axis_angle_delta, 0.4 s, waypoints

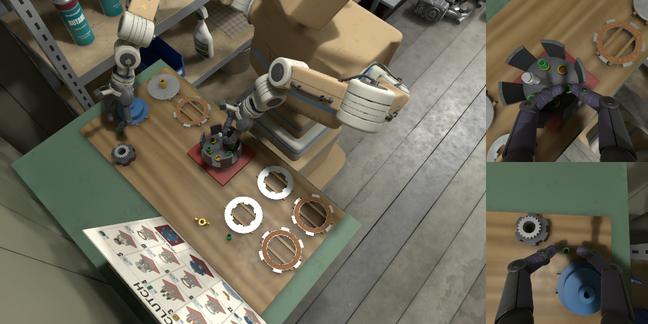R 603 -267 76, 50 2 -87, 4 -100 0, 31, tips 0 -24 146, 0 23 146. L 391 3 86, 37 -33 -87, -68 -74 -1, 9, tips 0 14 146, 0 -12 146. Base. Camera 731 404 970, -32 -30 -90, -72 70 2

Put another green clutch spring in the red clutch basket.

right position: -0.1 0.0 0.0; rotation: -0.46 -0.71 0.53 0.3; gripper: 3.0; thumb: 0.0 0.0 0.0; index: 0.0 -0.1 0.0
left position: 0.0 0.0 -0.6; rotation: 0.04 -0.55 0.83 0.4; gripper: 0.0; thumb: 0.0 -0.7 -0.3; index: 0.0 1.0 -0.4
base: 0.0 -0.1 -0.1
